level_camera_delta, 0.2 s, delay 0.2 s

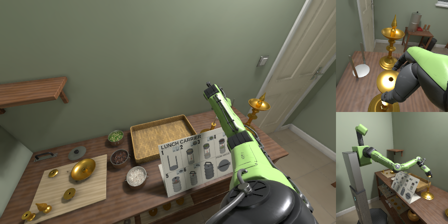R 325 517 655, 0 90 43, 100 0 0, 39, tips 15 10 125, 14 82 125, 7 45 63, -10 43 56. Base. Head -33 40. Camera 802, 0 64 77, 100 0 0

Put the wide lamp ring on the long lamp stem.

R499517500500499500484t503533494i504468493m500500500r500500500 B500500500
